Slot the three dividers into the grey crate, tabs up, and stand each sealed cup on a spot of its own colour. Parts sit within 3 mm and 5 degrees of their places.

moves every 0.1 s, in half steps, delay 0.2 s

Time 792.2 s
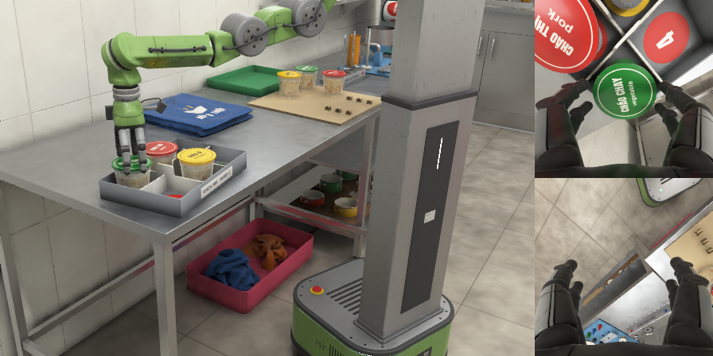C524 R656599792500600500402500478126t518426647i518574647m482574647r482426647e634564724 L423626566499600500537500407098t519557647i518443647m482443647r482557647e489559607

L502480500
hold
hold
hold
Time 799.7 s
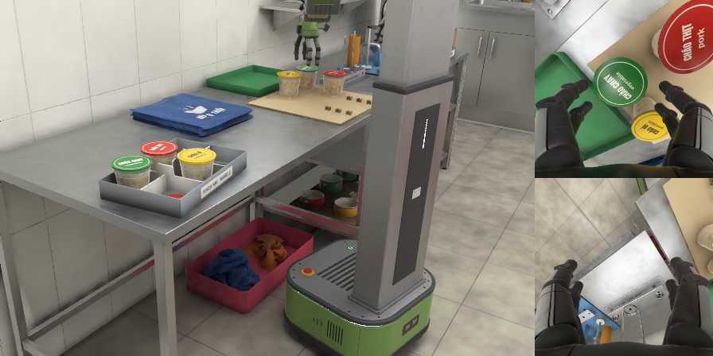C524 R631599835500600500407500464126t518426647i518574647m482574647r482426647e618564763 L543619820499600499537499407098t519557647i518443647m482443647r482557647e544559743

hold
hold
hold
L498500496
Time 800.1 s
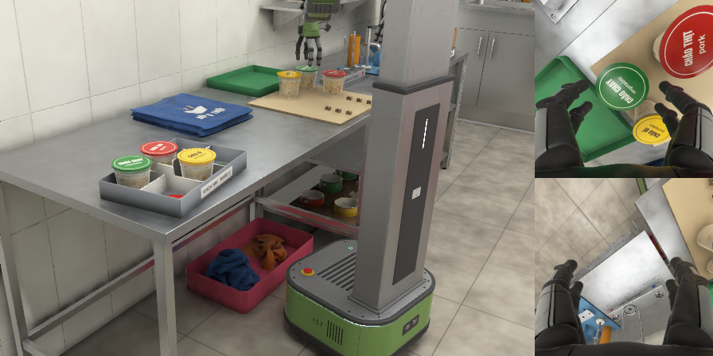C524 R631599834500600500407500464126t518426647i518574647m482574647r482426647e618564763 L544619821500600500537500407098t519557647i518443647m482443647r482557647e544559743

L496500496
hold
hold
hold
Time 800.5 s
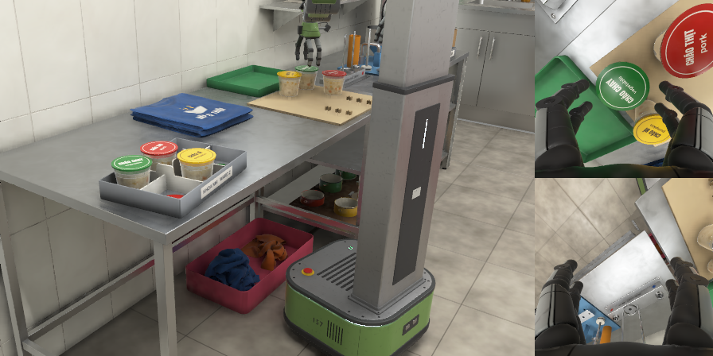C524 R631599834500600500407500464126t518426647i518574647m482574647r482426647e618564763 L543620821500600500537500407098t519557647i518443647m482443647r482557647e544559743

L498520496
L496544498500502498500
L496550496
L498538498502500500500
L500522496
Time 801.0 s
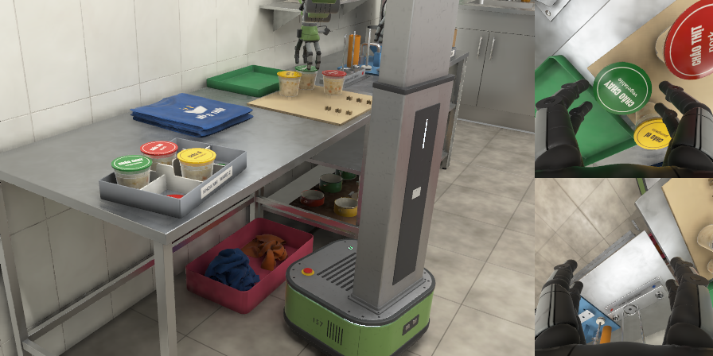C524 R631599834500600500407500464126t518426647i518574647m482574647r482426647e618564763 L543625821500600499536499407098t519557647i518443647m482443647r482557647e543559743

hold
hold
hold
L500498498
